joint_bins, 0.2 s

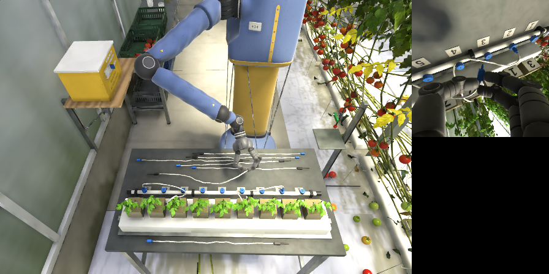R joints 81 36 -124 115 0 -52 46, 766 -13 917, 71 34 -62, -5 90 44, 1, tips 0 -14 158, 15 15 160, -15 4 159. Torso joints 856. Base. Camera 1507 -84 2056, -63 -13 -77, -15 99 -4

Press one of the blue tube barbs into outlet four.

117 134 130 124 167 133 67 0 128 128 128 128 128 128 128 128 128 129 128 128 128
